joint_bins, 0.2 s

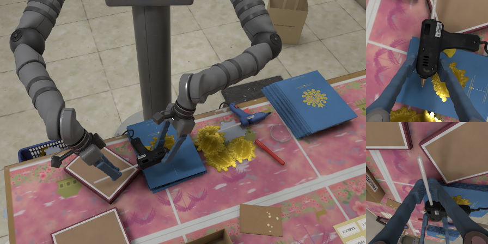R joints 66 24 -66 59 -121 89 63, 680 -112 113, 6 43 -90, -87 -42 -26, 5. L joints 56 27 -63 91 -145 86 -36, 607 35 108, 25 -37 -89, -90 -43 -7, 42. Camera 1278 51 1109, -62 4 -78, 5 100 1

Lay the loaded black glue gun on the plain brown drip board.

128 128 128 129 128 128 129 0 128 128 128 128 128 128 128 65
